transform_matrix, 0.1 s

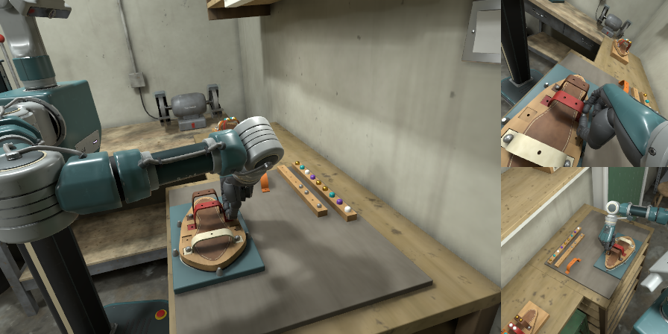R 495 -221 53, -18 -4 -98, -22 98 0, 1, tips 18 34 107, 19 55 109, 7 44 67, -10 42 60, -21 40 54. Base. Camera 560 -780 415, -1 91 -41, 100 -2 -8
matrix: -0.959 -0.222 -0.178 0.495 -0.218 0.975 -0.039 -0.221 0.182 0.002 -0.983 0.053; gripper: 0.001; thumb: 0.018 0.034 0.107; index: 0.019 0.055 0.109; middle: 0.007 0.044 0.067; ring: -0.010 0.042 0.060; little: -0.021 0.040 0.054
base: 0.000 0.000 0.000

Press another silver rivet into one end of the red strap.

matrix: -0.959 -0.222 -0.177 0.495 -0.218 0.975 -0.038 -0.220 0.181 0.002 -0.983 0.048; gripper: 0.000; thumb: 0.017 0.036 0.106; index: 0.020 0.051 0.107; little: -0.021 0.041 0.054
